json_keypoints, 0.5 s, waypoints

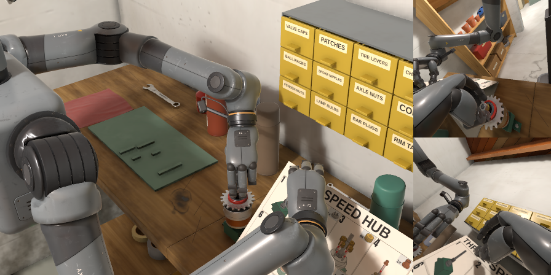R 472 -359 1130, 62 55 -56, 40 39 83, 12, tips 17 32 124, 25 61 124, 6 61 124, -14 61 121. L 448 -195 1043, 0 0 -100, 61 79 0, 21, tips 17 -28 124, 25 -66 125, 6 -65 125, -13 -41 65. Base. Camera -139 -918 1780, 48 68 -54, 80 -60 -5
{"right": {"points": [398.3, -425.3, 1197.5, 465.9, -365.2, 1117.0, 478.9, -352.5, 1143.9], "thumb": [16.7, 32.3, 123.6], "index": [24.8, 61.2, 124.5], "middle": [5.6, 61.4, 124.3], "ring": [-13.9, 61.4, 121.3]}, "left": {"points": [447.6, -194.6, 1162.8, 460.4, -178.9, 1042.8, 435.5, -211.2, 1042.9], "thumb": [16.8, -28.0, 123.6], "index": [25.2, -65.7, 124.9], "middle": [5.6, -65.0, 124.8], "ring": [-13.2, -40.9, 64.6]}, "base": [0.0, 0.0, 0.000]}

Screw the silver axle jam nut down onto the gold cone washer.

{"right": {"points": [398.1, -425.2, 1197.6, 465.7, -365.0, 1117.1, 478.7, -352.4, 1144.0], "thumb": [17.1, 31.9, 123.3], "index": [24.7, 61.4, 124.5], "middle": [5.6, 60.7, 124.6], "ring": [-13.9, 61.3, 121.3]}, "left": {"points": [446.4, -196.2, 1162.4, 452.4, -175.8, 1042.5, 443.2, -215.8, 1042.2], "thumb": [16.7, -28.5, 123.7], "index": [24.9, -65.8, 124.9], "middle": [5.6, -65.8, 124.7], "ring": [-13.3, -40.2, 66.9]}}
